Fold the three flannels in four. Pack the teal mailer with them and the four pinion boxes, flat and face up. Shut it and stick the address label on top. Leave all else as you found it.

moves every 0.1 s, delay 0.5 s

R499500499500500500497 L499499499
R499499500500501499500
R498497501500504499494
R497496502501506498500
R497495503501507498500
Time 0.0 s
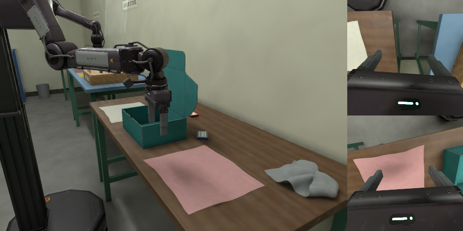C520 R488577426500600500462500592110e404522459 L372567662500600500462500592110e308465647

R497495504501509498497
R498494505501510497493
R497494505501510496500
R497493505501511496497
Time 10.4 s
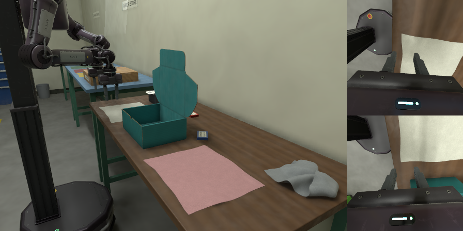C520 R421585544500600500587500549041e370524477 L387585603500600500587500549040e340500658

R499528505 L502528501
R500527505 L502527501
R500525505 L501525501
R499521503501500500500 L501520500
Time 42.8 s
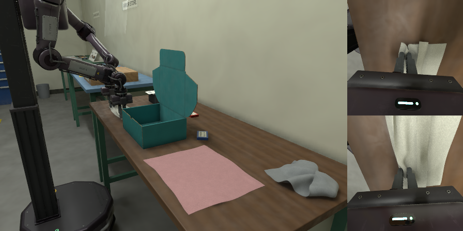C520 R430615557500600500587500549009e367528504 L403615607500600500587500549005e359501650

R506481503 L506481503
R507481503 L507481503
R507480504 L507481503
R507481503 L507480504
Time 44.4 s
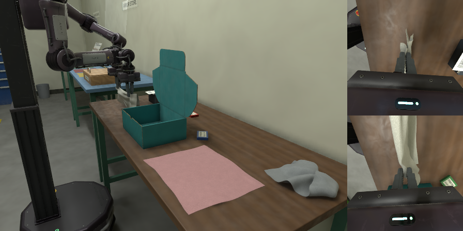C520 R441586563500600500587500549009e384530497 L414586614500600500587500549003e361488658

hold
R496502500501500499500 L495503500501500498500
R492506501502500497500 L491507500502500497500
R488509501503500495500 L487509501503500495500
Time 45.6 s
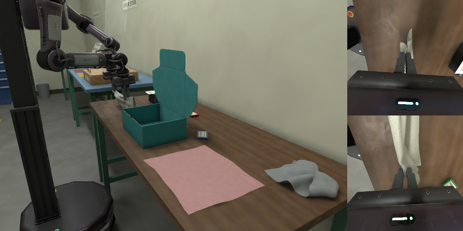C520 R435591564509599505587490549009e374529495 L407591614509599505587490549003e354490660

R485514494504500493500 L485514494504500493500
R486513494505500493500 L486513494504500493500
R487512494505500493500 L488511495504500493500
R488511494504500494500 L489510495504500493500
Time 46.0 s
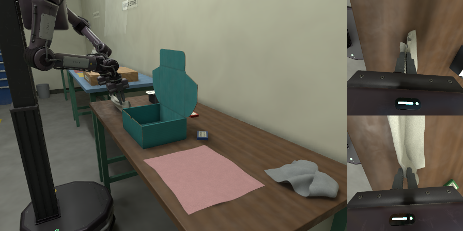C520 R429598563519598511585478548009e364526491 L401598614519598511585478548003e348493661

R489510495503500494500 L490510495504500494500
R490509495503500494500 L490509494503500494500
R490508494503500494500e497495490 L490508494503500494500e508507492
R491507494503500495500 L491507495504500494500e506510491
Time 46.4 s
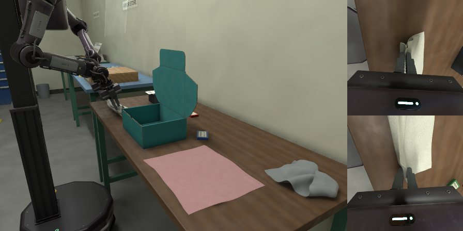C520 R423604561530594517582466546009e354523487 L394604612529594517582466546003e345494661

R492507495503500495500 L491506495503500495500e507510490
R493506496503500496500 L493505496503500496500e506508491
R494504497502500497500 L495504497502500496500e504507492
L497502498
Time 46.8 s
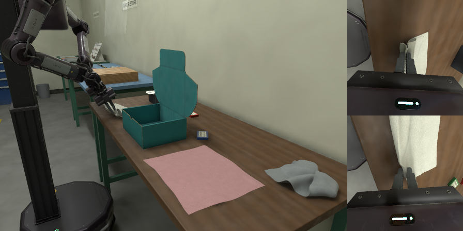C520 R418609560538590522578456544009e350520484 L390609610538590521578456544003e349496659

hold
hold
hold
hold
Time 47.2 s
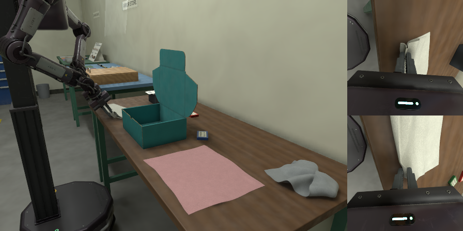C520 R414612558545586525575448542009e349518480 L386612608545586526575449542003e351500655

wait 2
R499500499501500500510 L500499499500500500510
R499499498500500500509 L499499498500500500514e495502501
R499498498 L498498498e493503501
R498498499500500500517 L498498499501500500523e494502500
R498498499 L499498499e494501500
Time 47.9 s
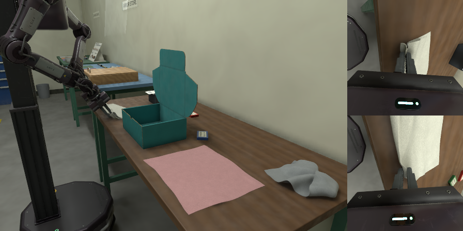C520 R414612558546585526574447542009e349518480 L386612608546585526574447542003e352501653

R498498498500500500517 L498498498500500500520e494501501
R499497498 L498497498e495501502
R499496499500500500512 L499495499500500500504e494500502
R499493499500500501500 L499493499499500502500e489498505
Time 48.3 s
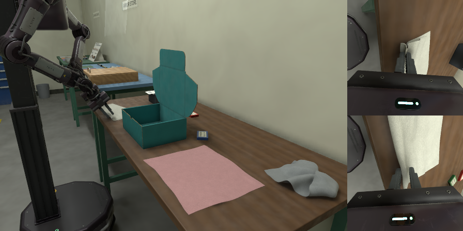C520 R413612557546585526574447542019e348518480 L385612607546585526574447542007e350502654

R499490499498500504504 L499491499498500504503e483495509
R500487499496500507500 L500487499496500506500
R500484500495500508503 L500483499495500508503
R501483500494500509500 L500482499494500509500
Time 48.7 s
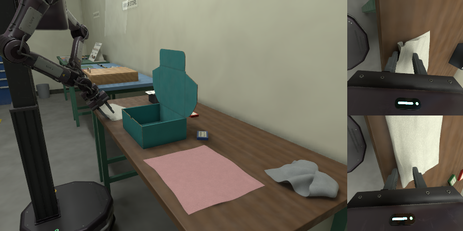C520 R413611557546585526574447542038e348517479 L385611607546585526574447542039e348502654

R501483500494500510500 L502482500494500509500
R504483501495500509500 L504483502495500509500
R506484503495500509500 L506484503495500509500
R511484505495500509500 L510485505495500510500
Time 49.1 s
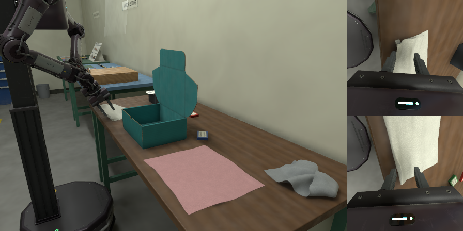C520 R413606557539589522578455544045e347517479 L385606607539589522578455544045e341500658

R514484508495500509500 L514484508495501510500
R517484509495500509500 L516484509495500510500
R518485509494500509500 L518485510495500510500
R517486509495500509500 L518486509495500509500
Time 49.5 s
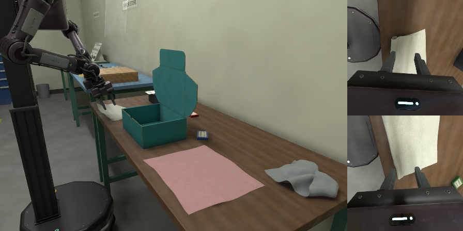C520 R414599558526595515583470547045e349519483 L386598608527595515583469547045e329498661

R517487508495500508500 L516487507496500508500
R513489506496500506500 L512488506497500506500
R510491504497500505500 L509491504498500505500e520493502
R504495502 L505495501499500503500e515493503
